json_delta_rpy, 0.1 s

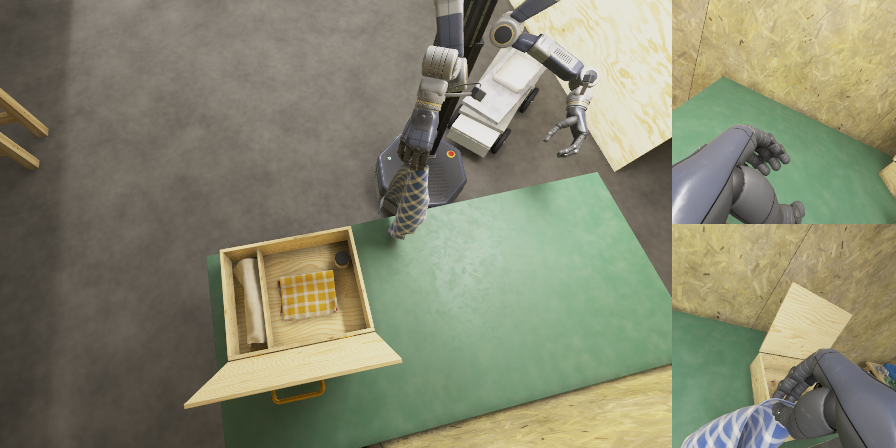R 592 -330 1264, 19 1 -98, 89 -42 17, 0, tips 15 42 123, 21 57 126, 5 54 125, -12 50 121, -28 52 110. L 440 180 1073, 44 -79 -42, -88 -48 0, 46, tips 15 -16 124, 21 -77 125, 4 -77 125, -13 -78 122, -28 -80 109. Base. Camera 1076 -578 2060, -39 3 -92, 8 100 0

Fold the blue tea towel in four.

{"right": {"position": {"x": 0.8, "y": 6.8, "z": 0.2}, "rotation": {"roll": 0.0, "pitch": 0.0, "yaw": 0.9}}, "base": {"forward": 3.3, "left": 1.7, "turn_left": -0.8}}
